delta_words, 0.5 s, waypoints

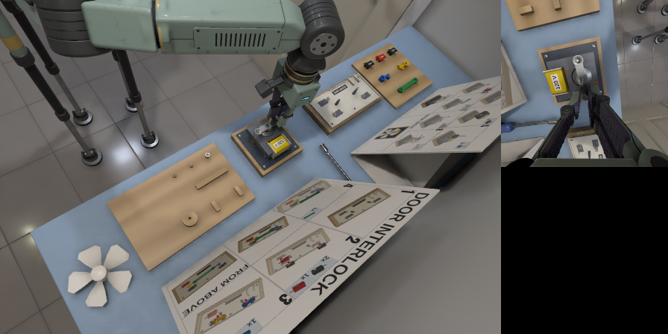R 158 556 392, 0 100 0, -43 0 90, 12. Camera 642, 14 90 42, 99 -16 0

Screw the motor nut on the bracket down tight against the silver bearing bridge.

R right 1 up 8 away 2 ccw 28
